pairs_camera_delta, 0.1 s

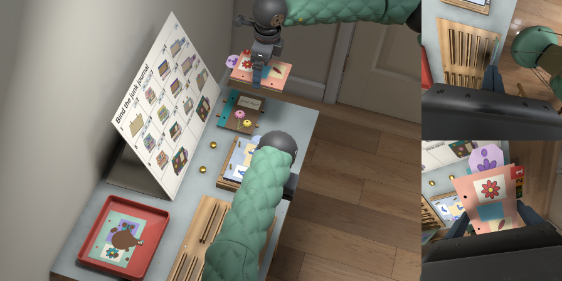R 138 -188 1881, -3 63 78, 32 -73 60, 101. L 137 153 1667, -3 63 77, 95 27 -18, 0. Base. Camera 1524, 3 -63 -78

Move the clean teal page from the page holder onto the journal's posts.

R: position x=+0 y=+0 z=+0 grip=-10 | L: position x=+2 y=-16 z=-14 rotation rx=+0.9 ry=-1.8 rz=+1.5
